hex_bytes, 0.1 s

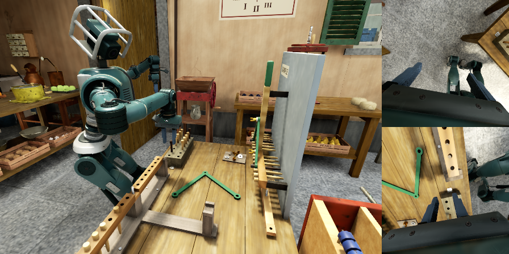R -101 393 820, 0 100 0, -97 0 26, 34. L -246 277 1380, 0 100 0, 23 0 -97, 110. Base. Camera 571, 0 37 93, 100 1 0

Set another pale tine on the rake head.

6D67ED803800800800B0D800800800800800800000800800800
